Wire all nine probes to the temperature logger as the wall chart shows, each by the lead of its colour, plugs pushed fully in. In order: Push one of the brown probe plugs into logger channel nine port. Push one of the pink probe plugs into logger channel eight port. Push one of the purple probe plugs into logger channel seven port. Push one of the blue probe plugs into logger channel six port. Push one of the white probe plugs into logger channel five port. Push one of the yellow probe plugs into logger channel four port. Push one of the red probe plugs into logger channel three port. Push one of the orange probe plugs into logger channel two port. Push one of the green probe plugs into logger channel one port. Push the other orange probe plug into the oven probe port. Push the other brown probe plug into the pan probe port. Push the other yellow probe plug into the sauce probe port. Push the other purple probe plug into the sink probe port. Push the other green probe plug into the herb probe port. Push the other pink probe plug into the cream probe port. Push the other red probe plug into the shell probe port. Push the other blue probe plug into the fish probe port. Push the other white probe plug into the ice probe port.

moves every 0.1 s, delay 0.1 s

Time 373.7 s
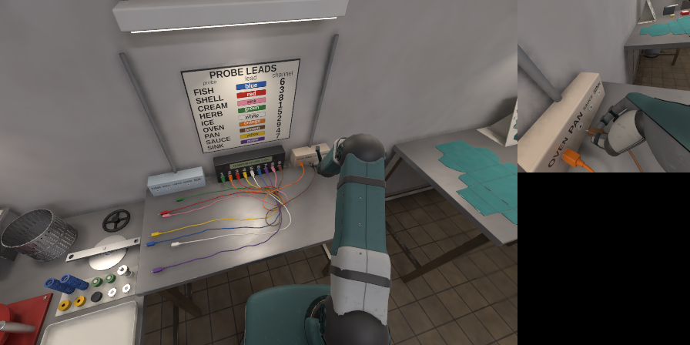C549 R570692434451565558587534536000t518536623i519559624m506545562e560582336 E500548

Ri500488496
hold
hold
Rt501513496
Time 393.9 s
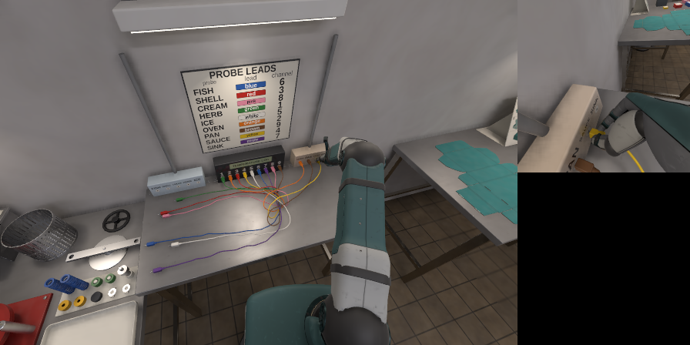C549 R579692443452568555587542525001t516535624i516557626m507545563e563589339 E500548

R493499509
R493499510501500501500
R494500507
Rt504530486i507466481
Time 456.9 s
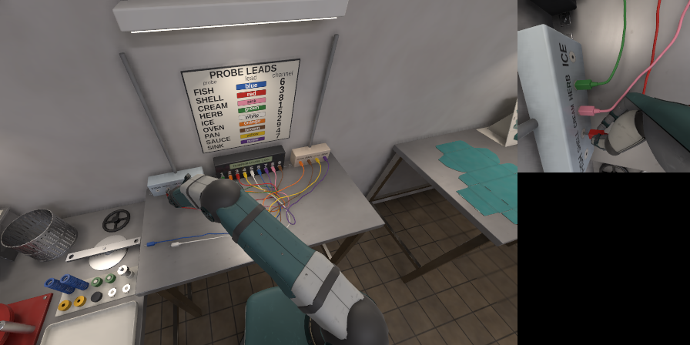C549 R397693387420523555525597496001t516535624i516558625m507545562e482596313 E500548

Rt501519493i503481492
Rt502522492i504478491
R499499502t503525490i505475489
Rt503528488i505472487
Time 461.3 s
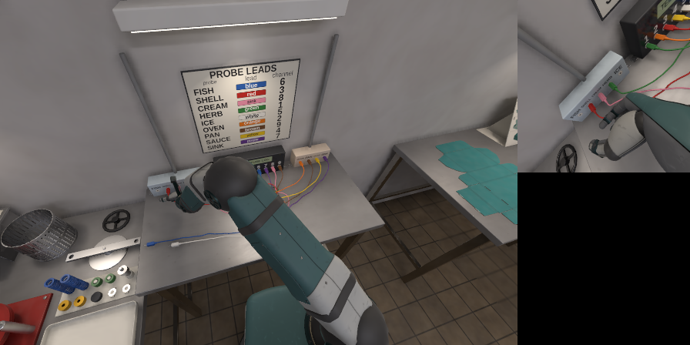C549 R405676368407536505529563572013t515527624i515567626m506543574e489572306 E500548

R502504483511488494500
R501504483511488494500
R501504483512488494500
R501504483512488494500
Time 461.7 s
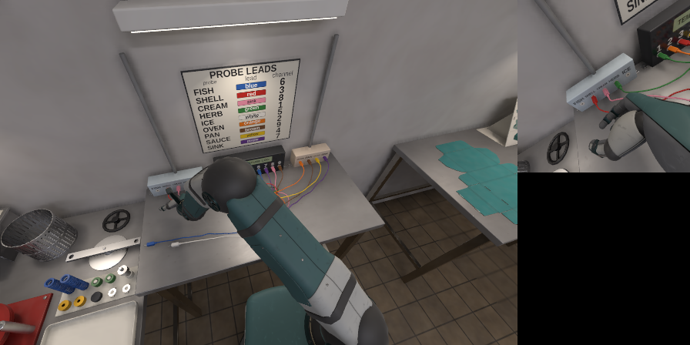C549 R407678361411545495519547586013t515527624i515567626m506543574e489571305 E500548

R501504483511488494500
R500505484512488494500
R500505484512488495500
R500506483512489495500
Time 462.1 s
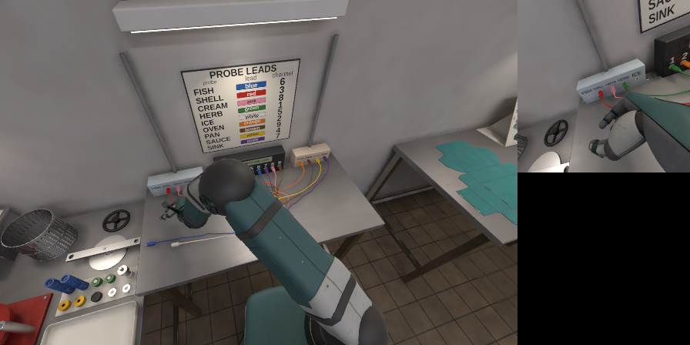C549 R407680353417554488505529596013t515527624i515567626m506543574e488571303 E500548

R501506483512489494500
R501507484512489494500
R500507484512489494500
R500507485511489495500
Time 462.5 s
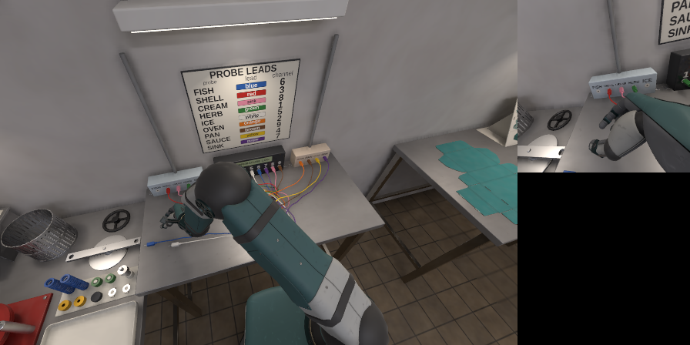C549 R408683346424563485490511599013t515527624i515567626m506543574e486571302 E500548

R500508485510491495500
R501508486508492496500
R501507487507493497500
R501506488
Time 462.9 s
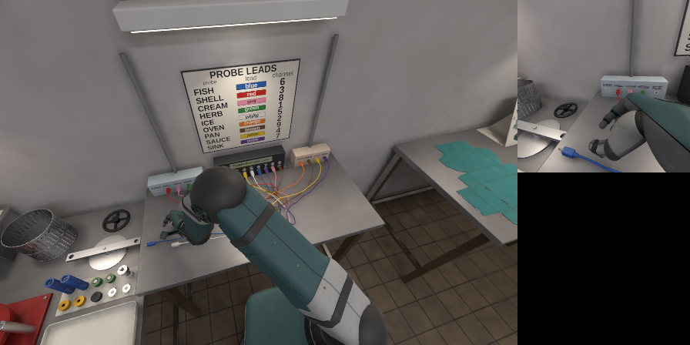C549 R409687340431571485476497597013t515527624i515567626m506543574e485573300 E500548

R500505490501498500500
R500503494
hold
hold
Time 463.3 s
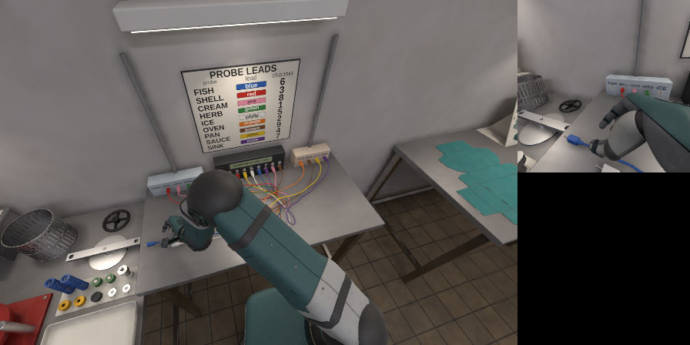C549 R409689336433573485471493596013t515527624i515567626m506543574e483574300 E500548

hold
hold
R500500500
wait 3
R492505498500499500500
R484511496500497499500
R480515495500497499500
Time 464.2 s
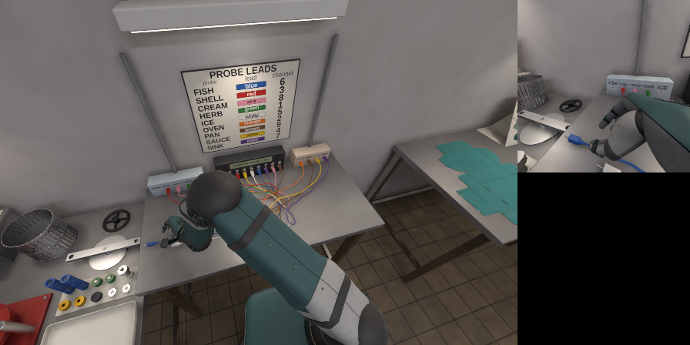C549 R408690336433572484471493595013t515527624i515567626m506543574e482575299 E500548

R479515495500497500500
R481513495500497500500
R484512496
R487511497500498500500
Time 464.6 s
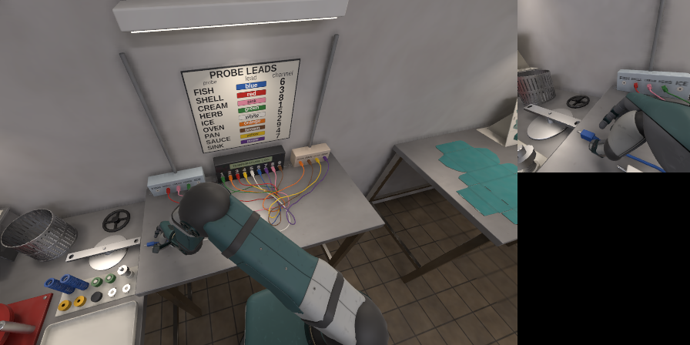C549 R399697333434573481466494594013t515527624i515567626m506543574e477582299 E500548

R491509498
R495504499
Rt498499500
Rt497499500
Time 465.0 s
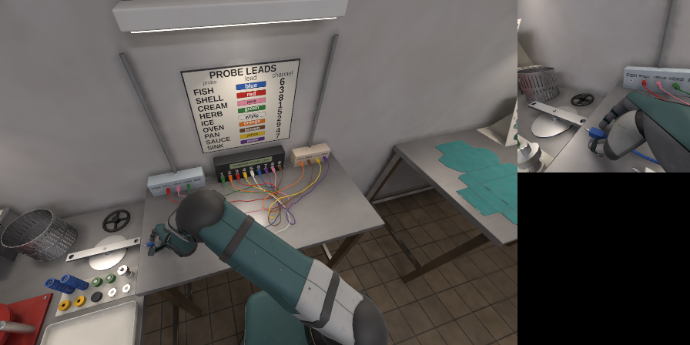C549 R394700332435573480465494593012t517528624i515567626m506543574e475586298 E500548

Rt497503500i500495500
Rt498503500
Rt498504500i500494500
Rt498504500i501494500
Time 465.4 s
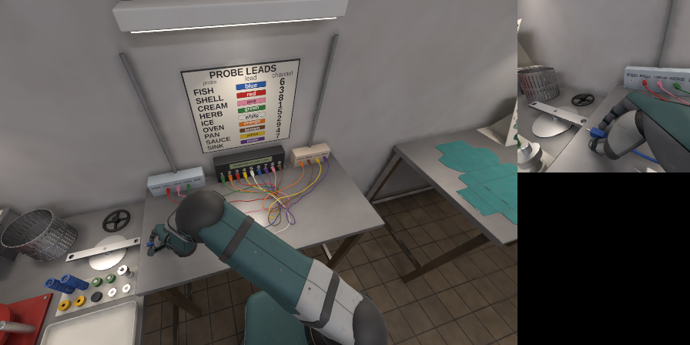C549 R394700332435573480465494593009t517529624i515564626m506543574e475586298 E500548

Ri500494500
Rt497504500i500494500
Rt497504500i500494500
Rt498506498i501493497
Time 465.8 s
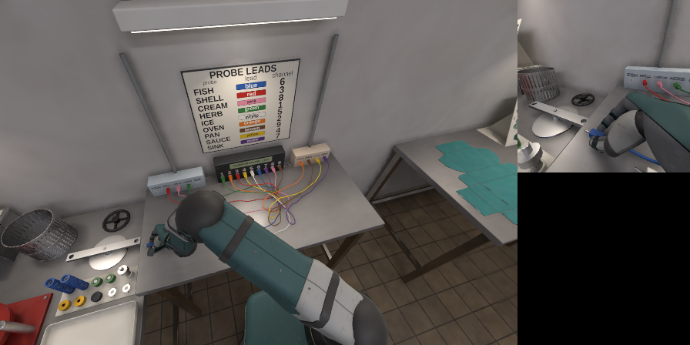C549 R394700332435573480465494593004t518532625i516558626m506543574e475586298 E500548

Rt499518493i503481491m500500497
Rt501530486i506472484
Rt501533485i506470483m500500497
Rm500500497
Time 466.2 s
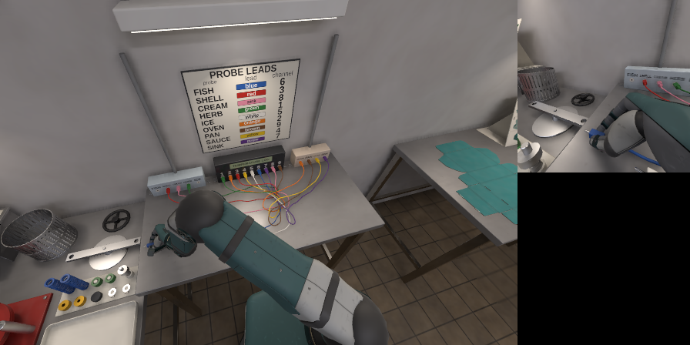C549 R394700332435573480465494593001t518533624i516555625m506543572e475587298 E500548

Rt501531486m500500497
Rm500500497
Rm500500497
R502500501
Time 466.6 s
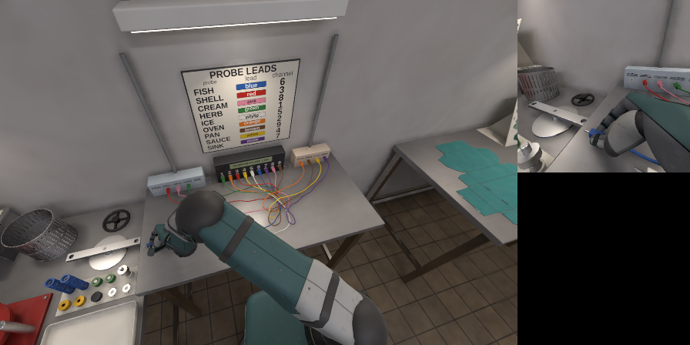C549 R394700332435573480465494593000t518534624i517555625m506544568e475587298 E500548

R502490501m500500497
R501480502499501501500t500528487i505472485m500500497
R500477504495504502500t500521492i504479491
R501479506491507504500t499514496i502486495m500501497
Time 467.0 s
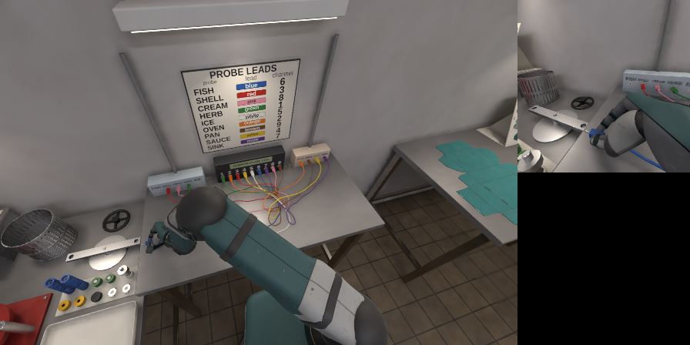C549 R395695333434572480466495594001t518534624i516555625m506544565e476583298 E500548

R500482508488510505500
R500484509487511505500i503485494
R500486509487511506500
R500486509487511506500
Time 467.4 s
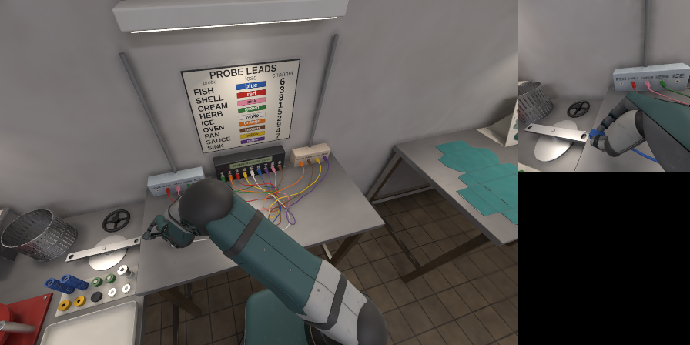C549 R394687336426563478480511597002t516533624i517556626m506545562e479577297 E500548

R501489509487511506500
R501490510487511506500t502515495
R500491511487512506500
R500493512487512506500
